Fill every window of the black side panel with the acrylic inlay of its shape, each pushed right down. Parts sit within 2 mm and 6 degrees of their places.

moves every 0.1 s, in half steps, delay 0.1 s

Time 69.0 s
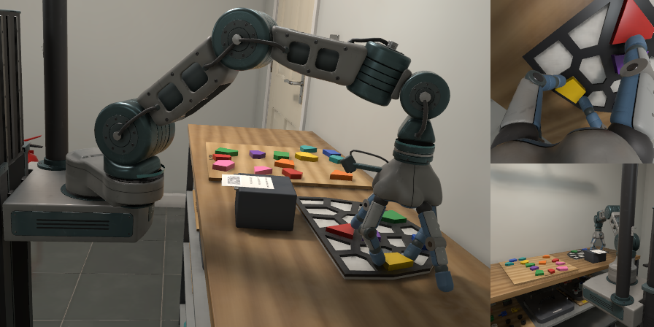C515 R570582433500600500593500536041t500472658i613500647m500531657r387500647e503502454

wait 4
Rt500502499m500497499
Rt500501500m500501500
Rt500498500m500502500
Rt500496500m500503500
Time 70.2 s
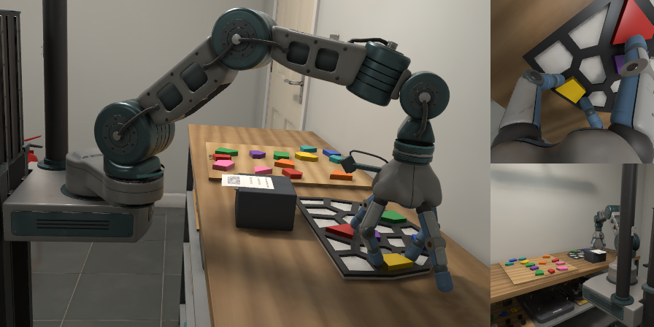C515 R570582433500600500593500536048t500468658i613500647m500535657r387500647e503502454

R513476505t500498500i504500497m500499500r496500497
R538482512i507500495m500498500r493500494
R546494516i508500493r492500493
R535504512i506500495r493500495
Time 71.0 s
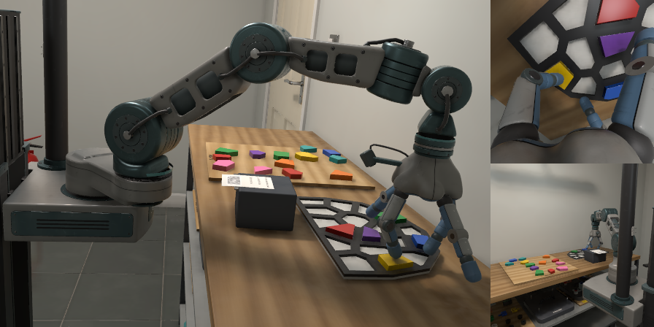C515 R579579436500600500593501536048t500466657i623500639m500534657r376500638e510507457

hold
hold
R500478507500500497500t500511500m500488500
R499452520
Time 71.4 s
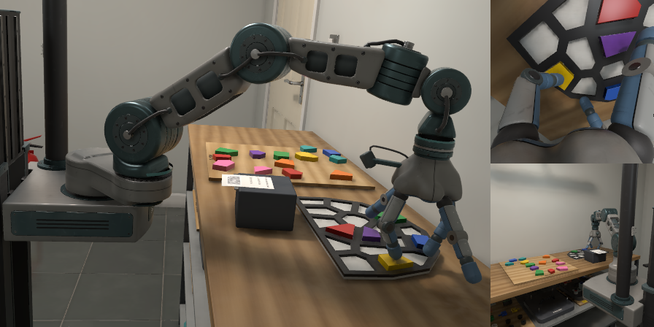C515 R579579436499600500593501536047t500467657i624500638m500533657r376500638e510507457

R493438552502502496500t500512500m500488500
R490446586501502494500t500502499m500496498
R487466610501504492500t500503499i497500503m500496498r503500502
R486486622503504493500t500501500i499500500m500499500r501500500e460462543
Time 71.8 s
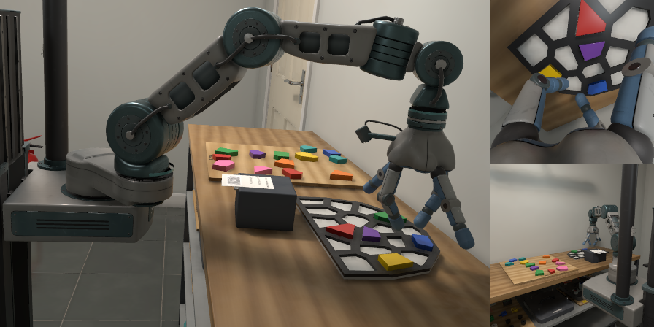C515 R578568450504600500594497534024t500478657i624500638m500521657r376500638e503497465

R484496626503504493500t500503500i498500501m500497500r503500502e464470543
R484500626501504492500i498500502r503500503
R485500628503504490500i495500504r502500502
R485500628503502490500i502500498m500500501r497500498
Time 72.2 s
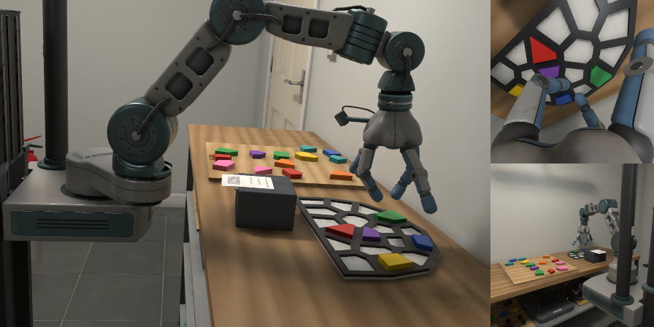C515 R575567474509600500595491531018t500481657i622500640m500518656r379500640e497493472

R484500626503504490500t500501500i499500500m500499500r500500501
R485498628505504489500t500500501i504500497m500500501r497500498
R485498628504504488500t500501500i499500501m500498499r501500501
R487500627504504488500i502500498r498500498
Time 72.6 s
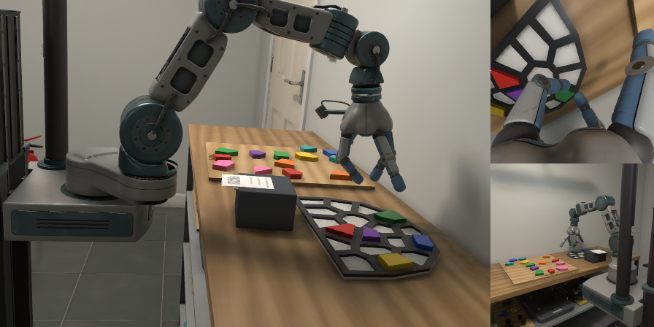C515 R572567501517599502595483528017t500482657i621500640m500518657r378500640e492488483

R485500628504504488500t500502499i497500502m500497499r501500500
R484500626504504488500t500501500i501500499m500499500r499500499e497504551
R484500626504504488500t500501500i498500502m500499500r503500502
R486500625505506489500i498500502m500499500r505500504
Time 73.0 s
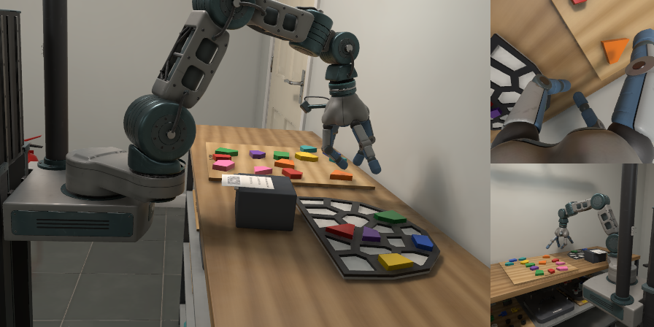C515 R568567533527596504593473524014t500483657i621500640m500516656r378500640e490488497

R486500630505504489500t500499501i503500498m500502502r498500498
R485500628502504489500
R484500626502504489500m500502501
R485500628504504488500
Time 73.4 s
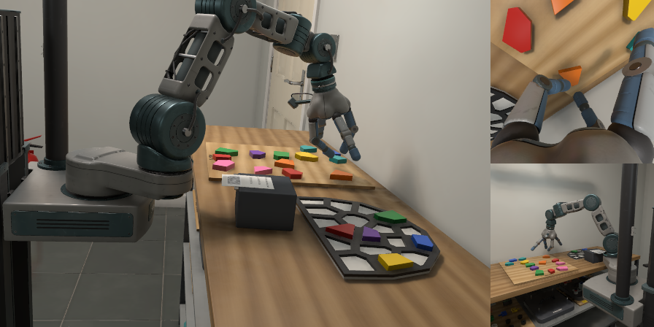C515 R565567560535594505592465520016t500482658i624500638m500517658r377500639e491490513

R487500627504504488500
R484500626505504489500
R484502626503504490500e499534596
R486502625503502490500
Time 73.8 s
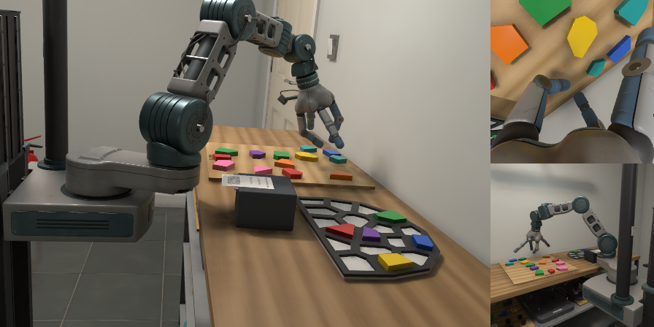C515 R562567588542591506589458515016t500482658i624500638m500518658r376500638e492495533

R486500622503502490500
R488500614501502492500
R488508597503502493500
R491518577
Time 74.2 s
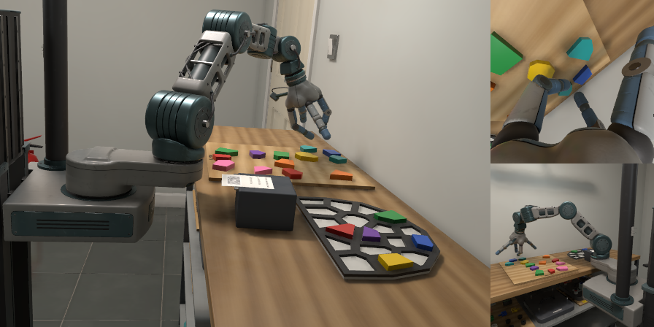C515 R560567611546588506587453513016t500482658i624500638m500518658r376500638e491501551

R496526550502500496500
R498532526
R500520507500500497500
R500506500
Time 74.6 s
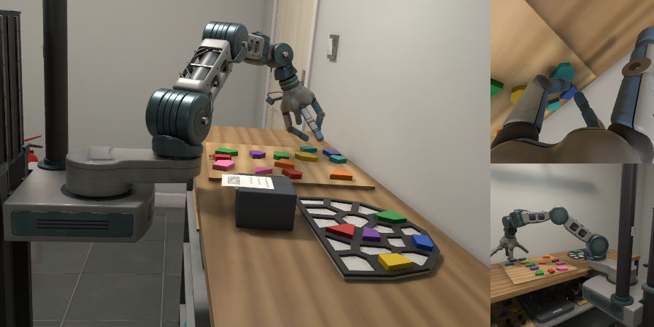C515 R558572623548587507586451512016t500482658i624500638m500518658r376500638e490507561

R498500501
hold
R500502500
R500512500
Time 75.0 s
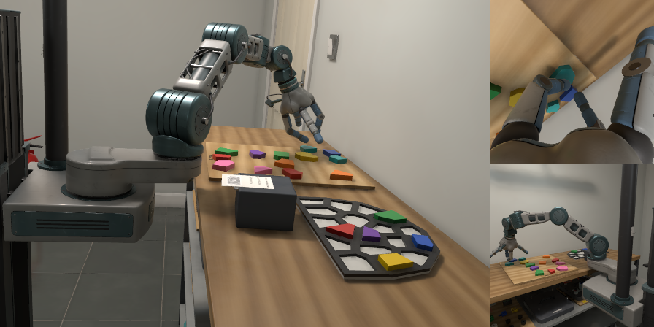C515 R559573623549587507586450512016t500482658i624500638m500518658r376500638e490507562

R499522498
R499522498
R500516500
R497510500
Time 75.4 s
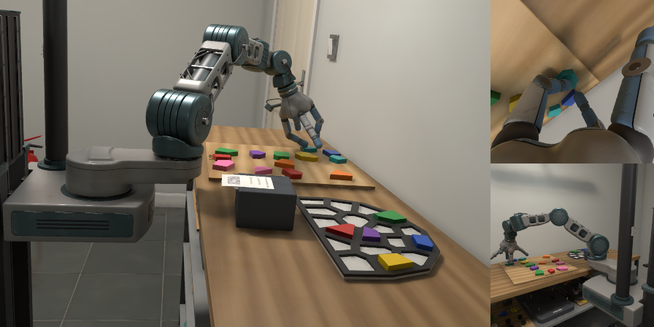C515 R558577623549587507586450512014t500484657i624500638m500518658r376500638e490509561

R494506499
R489504498t500496502
R480504497t500495502
R472504495t500494502
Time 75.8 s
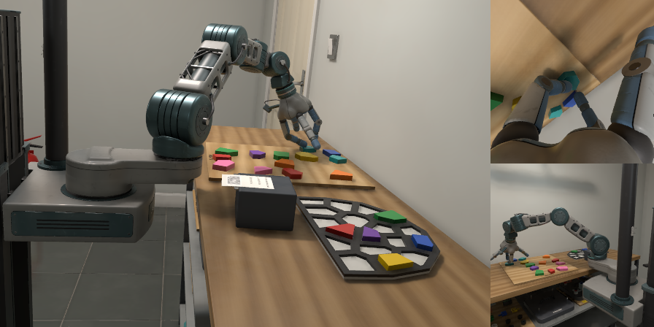C515 R557577623549587507586450512012t500486656i624500638m500518658r376500638e490508561

R469504495t500493503
R470504496t500492503
R476504497t500491504
R483504497
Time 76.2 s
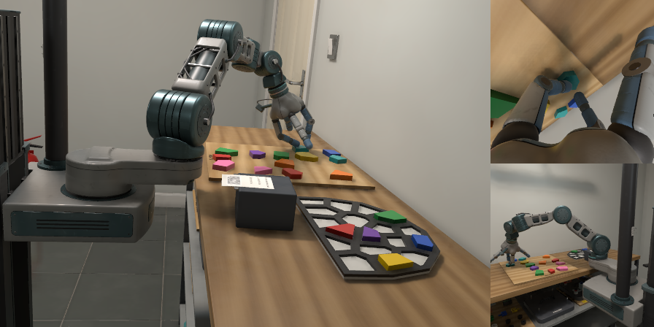C515 R550577622550587508586450512013t500485656i624500638m500518658r376500638e486506558

R489502498t500491504
R494492499500504503500t500490504
R497482500503508508500t500486503m500504500e504506499
R497482500509522516500t500488502e511508505
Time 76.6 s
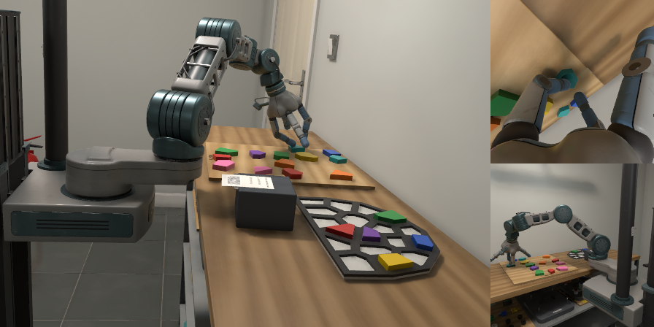C515 R549575622548588507587452509023t500476659i624500638m500518658r376500638e486506558

R499486498515538524500t500493500m500506500
R497494502515546528500t500500498m500506500
R498500501515548528500t500501498m500507500
R500502500512548528500t500499499m500506500
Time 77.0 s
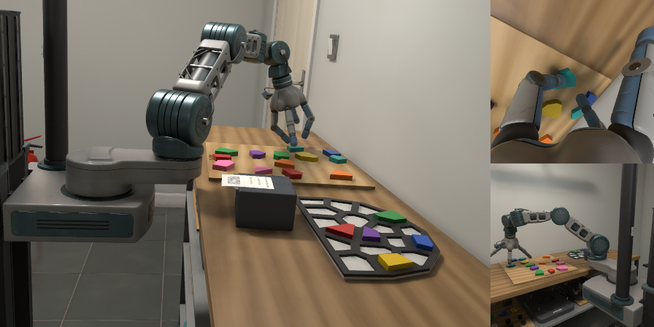C515 R548574622534594504593468481034t500471658i624500638m500524658r376500638e489507560

R500504500510548527500t500497500m500506500
R500504500508548529500t500495500m500507500
R502506499505548528500m500505500
R504508499502550528500
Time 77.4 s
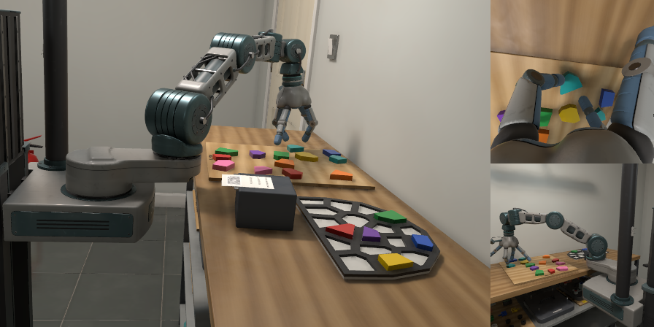C515 R547575622512599502581491442047t500467658i624500638m500533658r376500638e497515566

R502512503498546526500
R500508500499528516500
hold
hold
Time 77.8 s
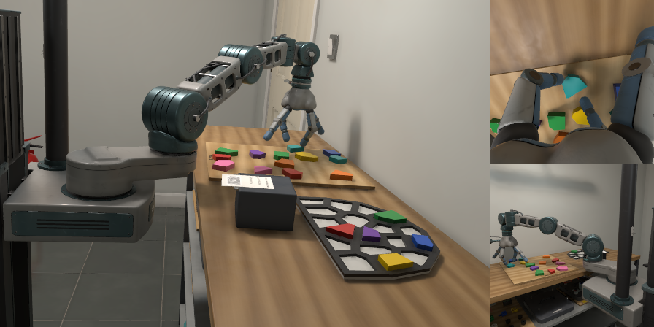C515 R547576622500600500567500425049t500466658i624500638m500534658r376500638e500520571

hold
hold
R500500500
R498504501
R497512502500502500500
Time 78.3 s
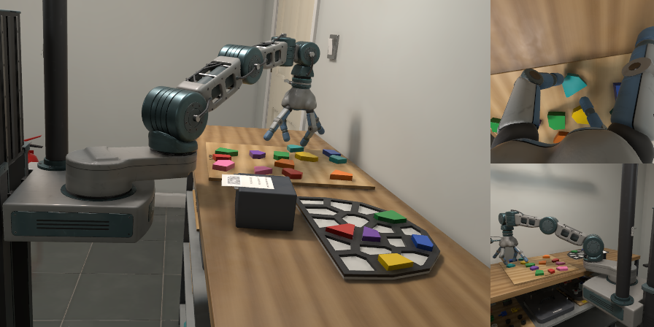C515 R547576622500600500567500426049t500466658i624500638m500534658r376500638e500520571

R497516502
R498516501
R500514500
R500508500
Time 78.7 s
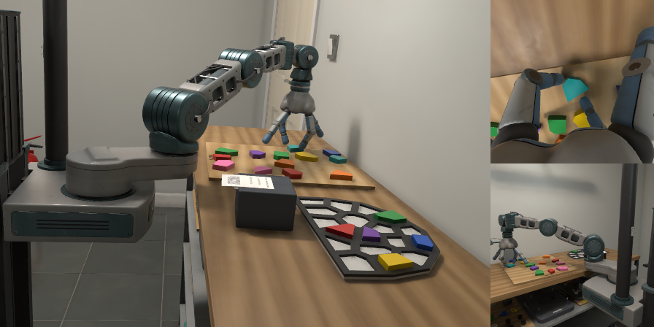C515 R546580622500600500566500425049t500466658i624500638m500534658r376500638e500524572

R502504499
hold
hold
Rt500506500m500495500
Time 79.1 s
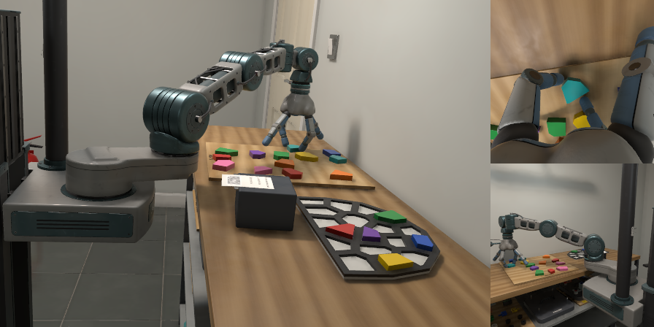C515 R547581622500600500566500425049t500466658i624500638m500534658r376500638e501524572

hold
Rt500506500m500495500
Rt500505500m500495500
Rt500503499i499500501m500496499r501500501
Ri497500503m500495498r503500503
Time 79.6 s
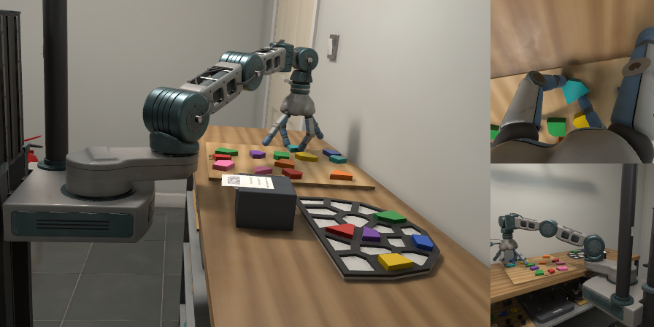C515 R547581622500600500566500425038t500473658i624500638m500530658r376500638e501524572

Rt500502498i496500504r504500504
Ri496500504m500496498r505500504
Rr507500505
hold
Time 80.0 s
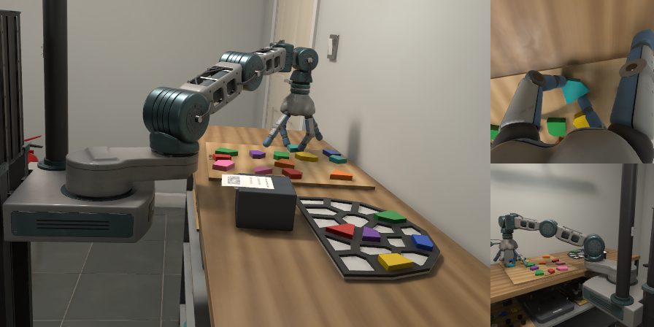C515 R547581622500600500566500425038t500472657i620500642m500529658r382500643e501524572

Ri498500501r504500503
R500496500
R499476498i498500501
R500452493i495500503r501500501
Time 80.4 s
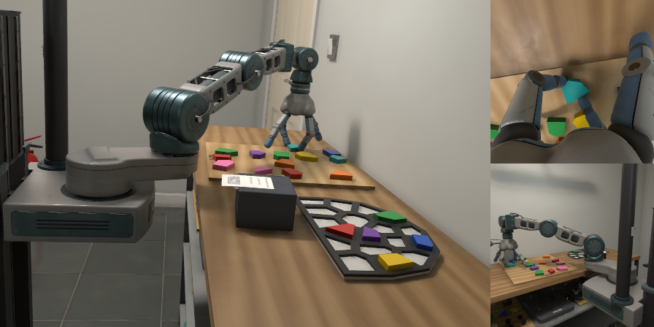C515 R547579622500600500566500425038t500472657i617500643m500529657r386500646e500522572

R505440465
R513444432500496500500
R523462401
R523482383500494500500
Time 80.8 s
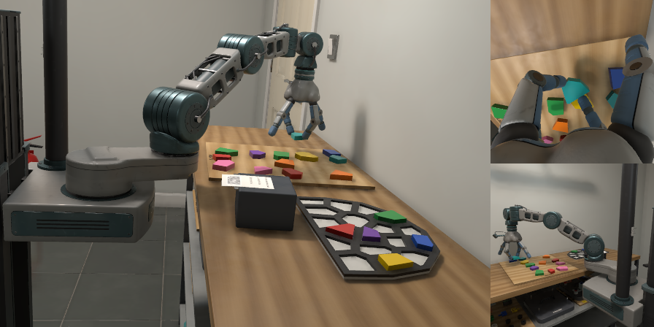C515 R549568609501600500568500426038t500472657i613500646m500529657r387500647e501512561

R523496376498492501500
R524500371500492503500
R524502371500492503500
R525502369498492501500
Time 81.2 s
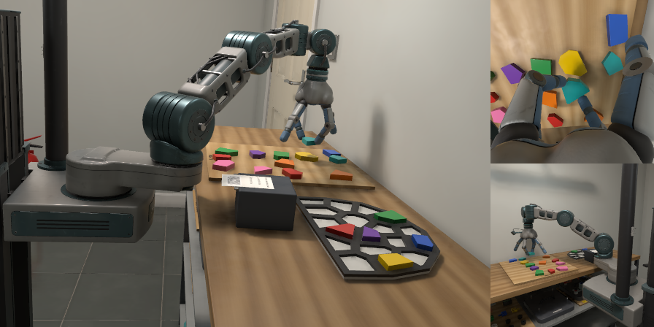C515 R555567582500600501572500430038t500472657i613500646m500529657r387500647e504511539

R525500372498492501500
R525500372498492501500
R525502372498490501500
R525502372500490500500
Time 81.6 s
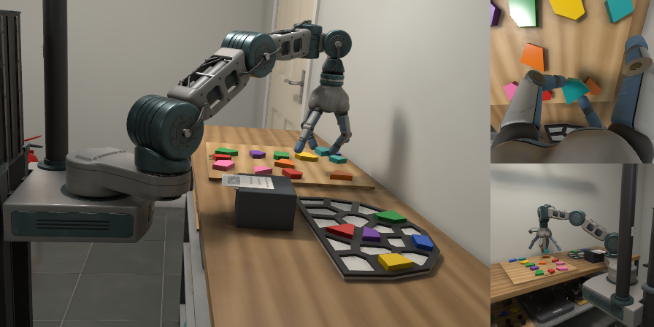C515 R559567558500600500576500435038t500472657i613500646m500529657r387500647e504511523

R525500372500492500500
R525498369498492501500
R525500372498490501500
R525502372500490500500
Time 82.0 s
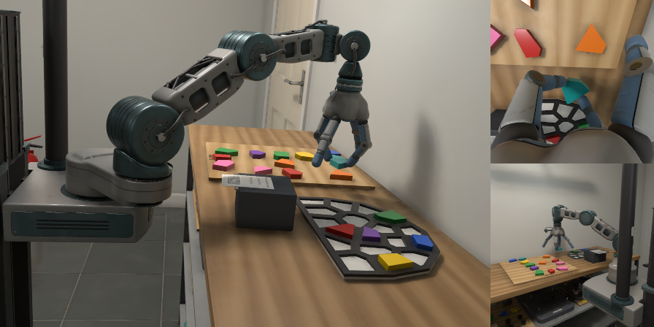C515 R565567526500600500581500441038t500472657i613500646m500529657r387500647e503511501

R525500372500490500500
R525498372498490501500
R525500372498492501500
R525500372500492500500
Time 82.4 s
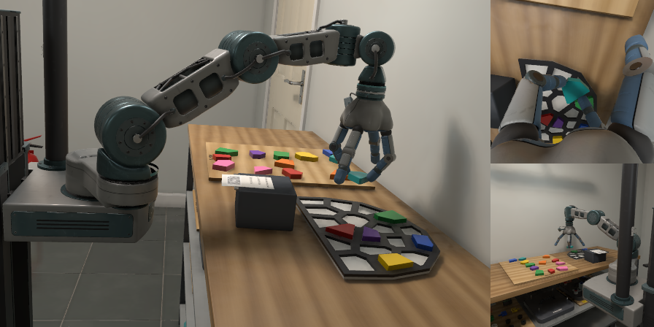C515 R571567499500600500585500448038t500472657i613500646m500529657r387500647e504511486

R525500372500492500500
R525500372500492500500
R528500373499492498500
R525500372499494498500
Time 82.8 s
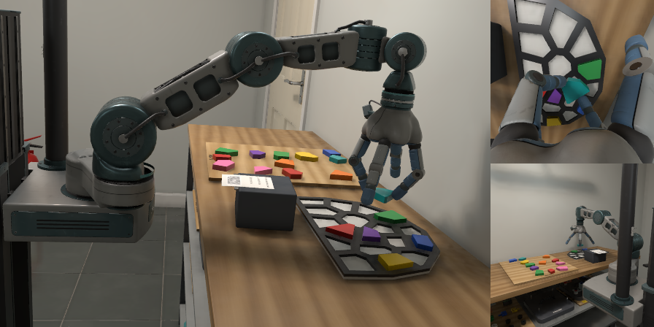C515 R576567471500600500588500453038t500472657i613500646m500529657r387500647e507511472

R523504381500494500500
R523510391
R518524411499496498500
R511536433
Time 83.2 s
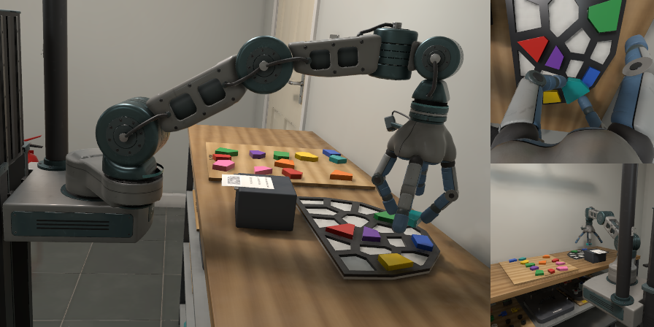C515 R581569449499600500590501456038t500472657i613500646m500529657r387500647e511512464

R507542461
R504538485
R502524499
hold
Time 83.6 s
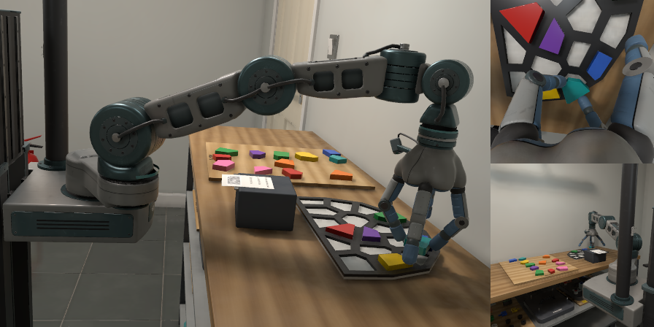C515 R582577442500600500590500457038t500472657i613500646m500529657r387500647e513520459

R500500500500498500500
hold
hold
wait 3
R500506500
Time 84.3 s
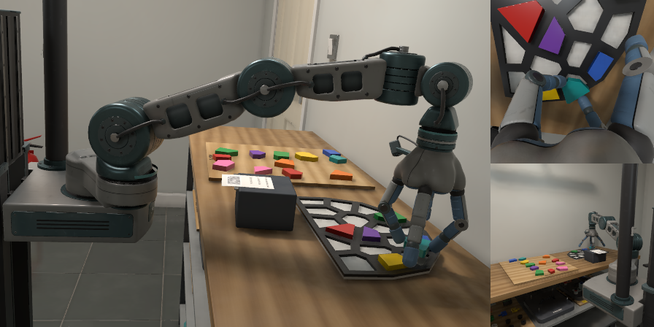C515 R582578442500600500591500458038t500472657i613500646m500529657r387500647e513521458

R498512501
R498512501
R500510500
R501512502
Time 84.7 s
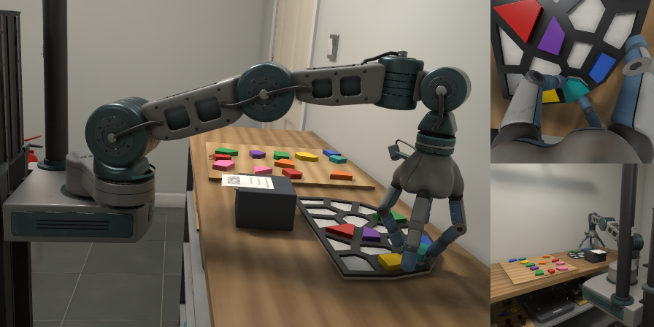C515 R582580442500600500591500458038t500472657i613500646m500529657r387500647e513523458

R500512500
hold
R500502500
hold
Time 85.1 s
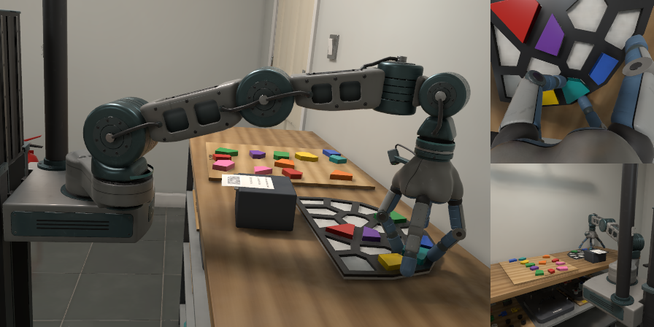C515 R582582442500600500591500458038t500472657i613500646m500529657r387500647e513525458

hold
Rt500501500
Rm500499500
Rt500499500m500501500
Rt500498500m500503500
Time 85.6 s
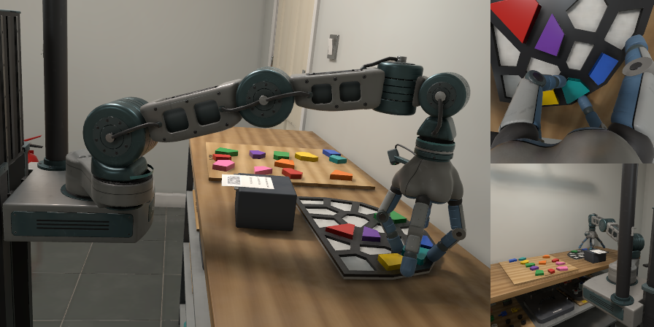C515 R582582442500600500591500458039t500472657i613500646m500530658r387500647e513525458

hold
hold
R500498500
R500488500
R497476502t500499500i504500497r496500497
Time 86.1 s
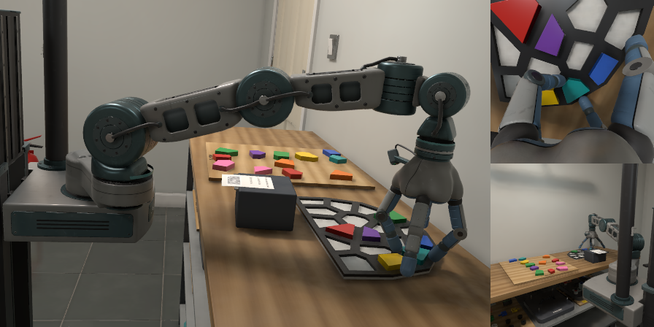C515 R582582442500600500591500458043t500470657i613500646m500532657r387500647e513525458

R481478511i506500496r493500494
R466488517t500499500i506500496r492500493
R466498514t500499500i505500496r493500495
R478504511i505500496
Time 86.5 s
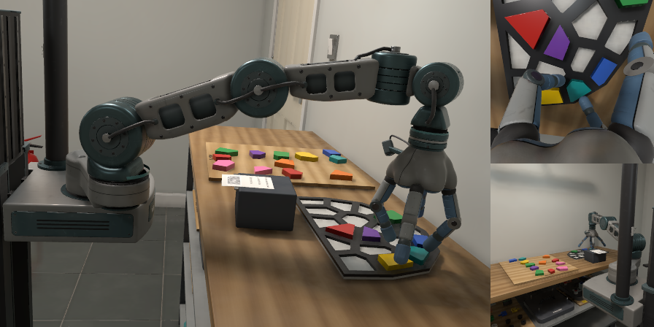C515 R578578444500600500591500458044t500469657i618500643m500532657r381500642e509521458

R492512506r498500498
R498516501i503500497r499500499
R500512500
Ri501500499
